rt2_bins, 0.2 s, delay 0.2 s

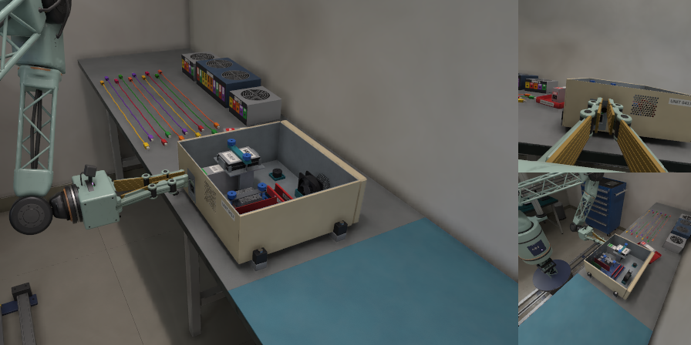R 592 360 904, 100 -1 0, -1 -100 0, 12. Base. Camera 282 -554 1512, 44 73 -52, 87 -49 5

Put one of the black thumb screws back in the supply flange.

0 132 128 128 128 128 129 245 128 128 128
